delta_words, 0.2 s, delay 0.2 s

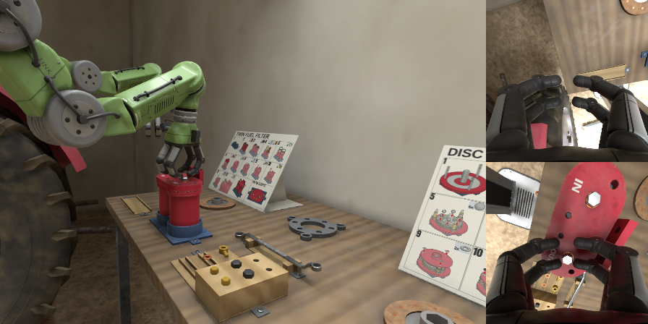R -167 151 766, -11 99 8, 58 0 82, 18, tips 18 -17 130, 18 17 130, -18 16 130, -18 -16 131. L -367 77 1182, 0 100 -1, 33 0 -94, 15, tips 19 15 131, 18 -16 131, -18 -15 131, -18 16 131. Base. Camera 1109, 0 14 99, 100 -2 0

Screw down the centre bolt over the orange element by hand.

R left 2 down 1 near 16 ccw 54 open 1t500500500i500500500m500500500r500500500 L right 0 open 1t500500500i500500500m500501500r500500500 B500500500
